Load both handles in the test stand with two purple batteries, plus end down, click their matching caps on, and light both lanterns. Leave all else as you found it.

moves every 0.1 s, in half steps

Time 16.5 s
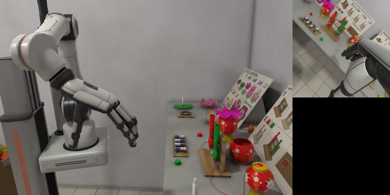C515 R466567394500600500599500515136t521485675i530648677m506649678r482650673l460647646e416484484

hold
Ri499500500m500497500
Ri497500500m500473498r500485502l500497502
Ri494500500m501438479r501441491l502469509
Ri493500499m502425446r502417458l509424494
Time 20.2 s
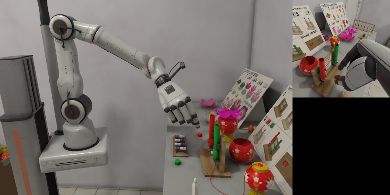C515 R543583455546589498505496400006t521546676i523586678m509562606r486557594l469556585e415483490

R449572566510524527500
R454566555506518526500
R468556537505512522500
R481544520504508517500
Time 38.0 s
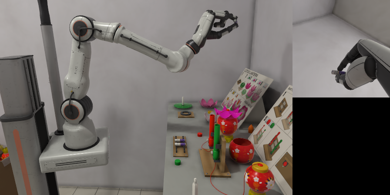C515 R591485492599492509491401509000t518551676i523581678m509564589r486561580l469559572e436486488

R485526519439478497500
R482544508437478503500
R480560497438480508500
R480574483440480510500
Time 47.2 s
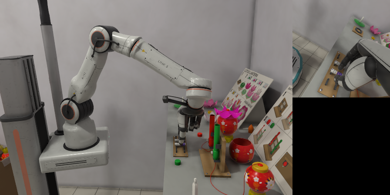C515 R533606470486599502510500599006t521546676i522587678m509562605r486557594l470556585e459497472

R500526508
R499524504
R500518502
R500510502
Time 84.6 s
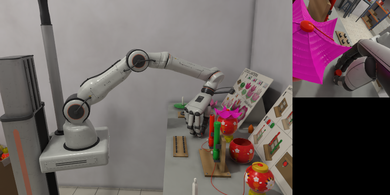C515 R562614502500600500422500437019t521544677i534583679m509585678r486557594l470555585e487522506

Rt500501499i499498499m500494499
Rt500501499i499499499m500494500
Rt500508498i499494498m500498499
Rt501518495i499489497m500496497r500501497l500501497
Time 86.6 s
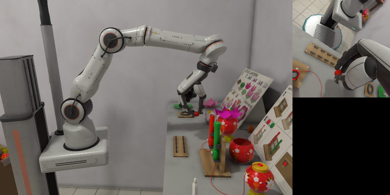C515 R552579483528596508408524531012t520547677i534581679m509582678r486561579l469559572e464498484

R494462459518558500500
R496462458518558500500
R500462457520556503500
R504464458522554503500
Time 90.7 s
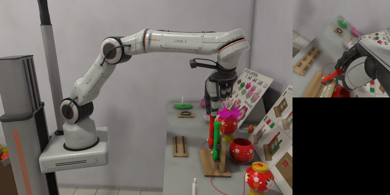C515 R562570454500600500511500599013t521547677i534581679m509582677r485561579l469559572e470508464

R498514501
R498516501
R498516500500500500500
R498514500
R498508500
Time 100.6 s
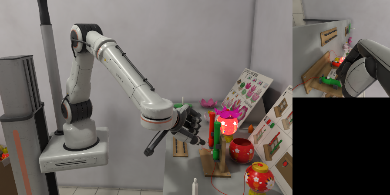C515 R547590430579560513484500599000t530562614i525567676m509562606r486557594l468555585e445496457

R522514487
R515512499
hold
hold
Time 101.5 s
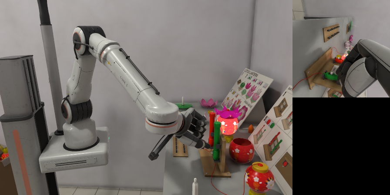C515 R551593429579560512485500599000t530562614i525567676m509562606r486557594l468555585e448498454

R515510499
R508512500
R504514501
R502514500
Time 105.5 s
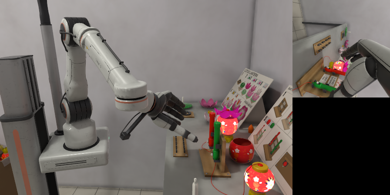C515 R530577431579560513484500599136t521485675i530645678m505648678r482647673l461641649e433489466

hold
hold
hold
hold
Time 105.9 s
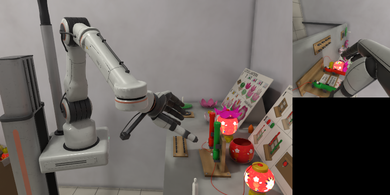C515 R530577431579560512484500599136t521484675i530645678m505649678r482650672l460646646e433489466

hold
hold
hold
hold
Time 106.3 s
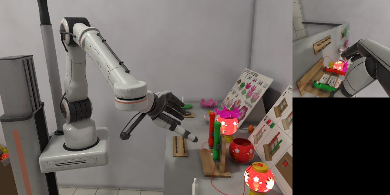C515 R530577431579560512484500599136t521484675i530645678m505649678r482650672l460646646e433489466

hold
hold
hold
hold
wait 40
done
